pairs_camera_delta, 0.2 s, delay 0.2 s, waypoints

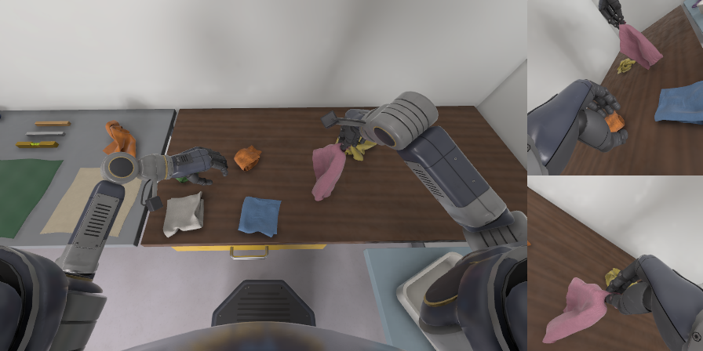R 214 -86 571, 1 48 88, 11 -87 47, 0, tips 15 41 125, 22 53 126, 6 52 126, -13 47 122, -28 49 109. L -137 4 623, 34 34 87, -82 57 10, 36, tips 15 -22 124, 21 -72 125, 4 -72 125, -12 -73 122, -28 -74 109. Base. Head 0 57. Camera 1470, 0 -54 -84

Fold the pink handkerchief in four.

R: position x=+21 y=+10 z=+8 rotation rx=-1.0 ry=+0.8 rz=+1.2 thumb thumb_x=+5 thumb_y=+40 thumb_z=-23 index index_x=-3 index_y=-23 index_z=-11 middle middle_x=-1 middle_y=-12 middle_z=-6 ring ring_x=+0 ring_y=+0 ring_z=+0 little little_x=+0 little_y=+0 little_z=+0 | L: position x=+0 y=+0 z=+0 thumb thumb_x=+0 thumb_y=+0 thumb_z=+0 index index_x=+0 index_y=+0 index_z=+0 middle middle_x=+0 middle_y=+0 middle_z=+0 ring ring_x=+0 ring_y=+0 ring_z=+0 little little_x=+0 little_y=+0 little_z=+0 | base forward=+1 left=+1 turn_left=+0.0
